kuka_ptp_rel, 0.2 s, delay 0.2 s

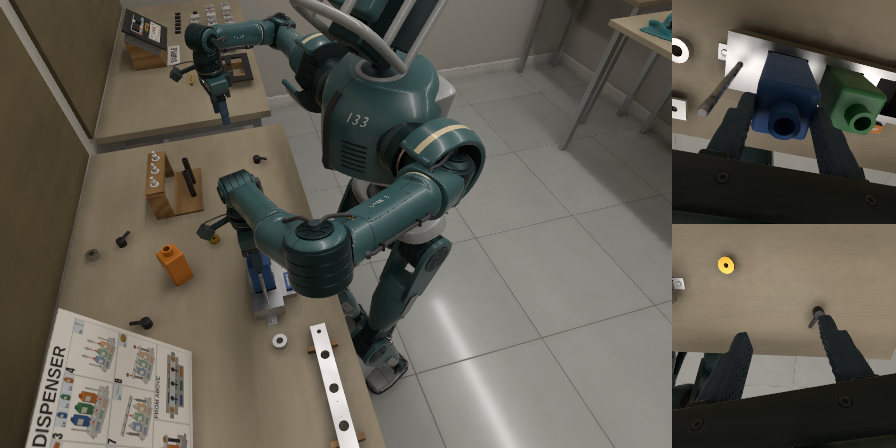R joints 117 103 -100 132 -83 107 -150, 265 -407 1065, 0 0 -100, 0 -100 0, 58. L joints 103 19 -110 112 -84 72 -105, 363 28 966, 0 1 -100, -26 -96 0, 49. Torso joints 435. Base. Camera 480 600 1687, -33 -58 -74, -86 51 -2

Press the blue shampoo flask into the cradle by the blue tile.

R: PTP_REL {A1 0.01, A2 0.06, A3 0.02, A4 0.04, A5 0.00, A6 0.02, A7 -0.01}
L: PTP_REL {A1 -1.35, A2 -0.40, A3 -1.04, A4 -0.30, A5 -1.70, A6 -1.01, A7 0.47}
L: GRIP(40.8)
